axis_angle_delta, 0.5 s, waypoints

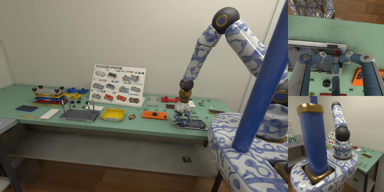R 287 286 16, 1 1 -100, 43 90 1, 13, tips 0 -14 132, 13 7 132, -12 6 133. Base. Camera -466 471 504, 92 5 -40, 8 -100 5

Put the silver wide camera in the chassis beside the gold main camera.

position: 0.0 0.0 0.0; rotation: 0.53 0.07 -0.85 0.4; gripper: 1.9; thumb: 0.0 -0.3 0.0; index: 0.2 0.1 0.0; middle: -0.3 0.2 0.0
base: 0.0 0.0 0.0
